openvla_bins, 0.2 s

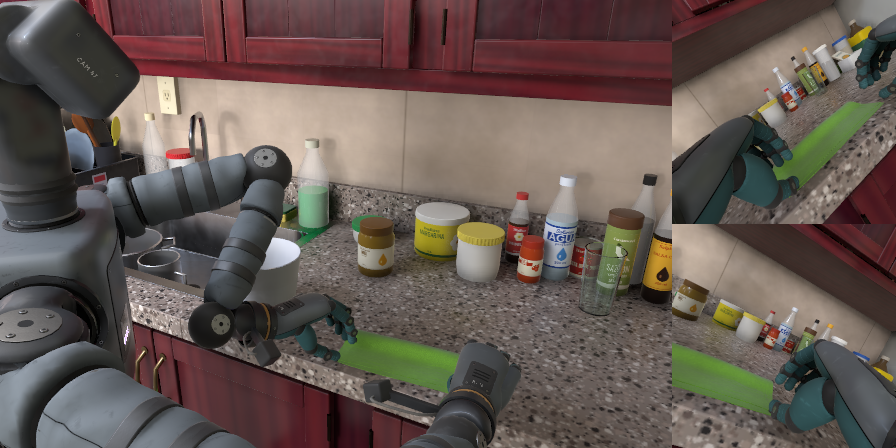R 192 222 743, 19 43 88, 45 -84 32, 20, tips 15 29 124, 21 64 125, 4 64 125, -13 64 121, -28 67 110. L 8 193 829, 53 66 54, -63 73 -27, 20, tips 15 -29 124, 21 -65 125, 4 -64 125, -13 -65 121, -27 -67 110. Camera 1448, 0 -93 -36

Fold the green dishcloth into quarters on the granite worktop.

133 122 105 122 133 133 71 128 128 128 128 128 128 128 127 128 128 128 128 128 128 128 137 120 110 119 138 151 76 128 126 128 128 130 128 128 130 128 128 130 128 128 130 128
